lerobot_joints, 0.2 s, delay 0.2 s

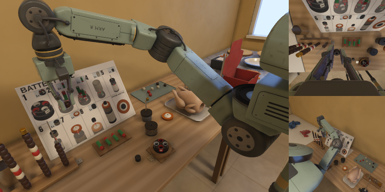R joints 5 120 -78 78 -68 105 -100, 651 336 253, 11 -1 -99, -2 -100 1, 18. Torso joints 579. Base. Camera 153 421 510, 67 -55 -50, -65 -75 -5
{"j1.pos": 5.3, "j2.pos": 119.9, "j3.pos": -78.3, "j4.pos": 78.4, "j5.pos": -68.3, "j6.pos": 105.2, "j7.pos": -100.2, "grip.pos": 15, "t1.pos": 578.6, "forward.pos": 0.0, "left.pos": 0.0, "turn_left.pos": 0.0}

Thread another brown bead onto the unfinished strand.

{"j1.pos": -7.1, "j2.pos": 121.2, "j3.pos": -81.9, "j4.pos": 67.2, "j5.pos": -70.2, "j6.pos": 107.0, "j7.pos": -101.7, "grip.pos": 13, "t1.pos": 578.6, "forward.pos": 0.1, "left.pos": 0.0, "turn_left.pos": 0.0}
